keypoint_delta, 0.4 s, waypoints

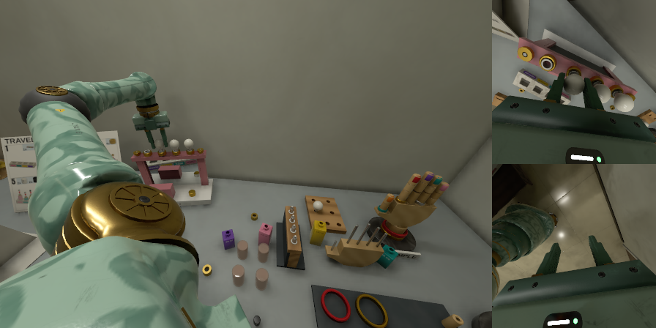R 416 420 -274, -1 100 0, 89 0 -46, 54. L -339 323 614, 1 100 -1, 96 -1 29, 34. Base. Head 58 34. Camera 564, 0 56 83, 100 0 0

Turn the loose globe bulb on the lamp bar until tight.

R500500500 L500498500466501474535501527 B500500500 E499500
